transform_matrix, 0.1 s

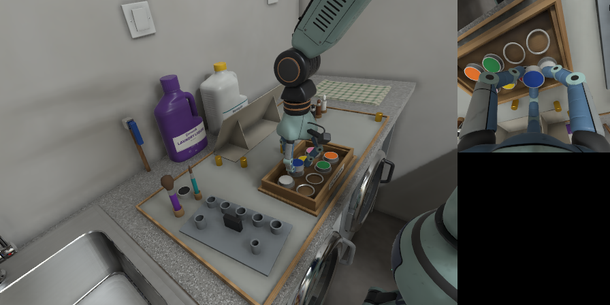R 337 5 83, 0 0 -100, 81 59 0, 33, tips 0 -25 146, 20 12 147, -21 12 146. Base. Camera 96 469 475, 61 -58 -55, -75 -65 -15
matrix: -0.587 0.810 -0.004 0.337 0.810 0.587 0.005 0.005 0.006 0.000 -1.000 0.083; gripper: 0.033; thumb: 0.000 -0.025 0.146; index: 0.020 0.012 0.147; middle: -0.021 0.012 0.146
base: 0.000 0.000 0.000

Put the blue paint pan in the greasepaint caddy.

matrix: -0.636 0.771 -0.010 0.305 0.771 0.636 0.001 -0.017 0.007 -0.007 -1.000 0.070; gripper: 0.018; thumb: 0.000 -0.016 0.143; index: 0.009 0.004 0.142; middle: -0.012 0.006 0.142
